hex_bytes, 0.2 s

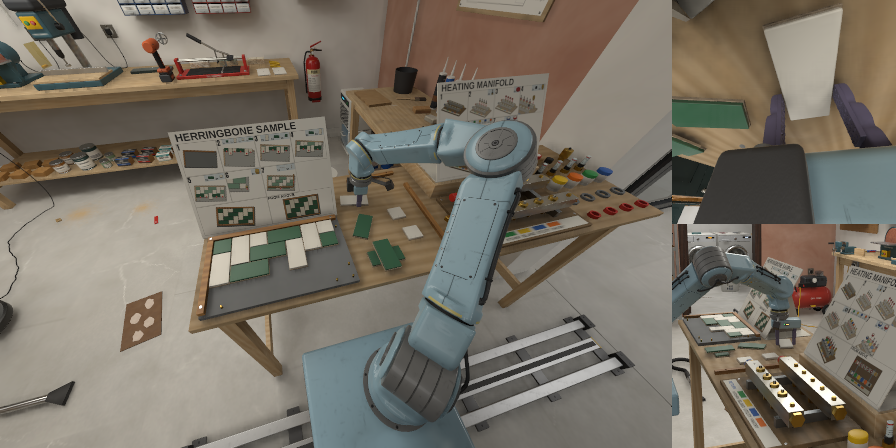R 79 516 579, 1 100 0, -3 0 100, 48. Base. Head -15 47. Camera 533, 0 73 68, 100 0 0

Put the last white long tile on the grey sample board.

800800800800800800780800800800800800
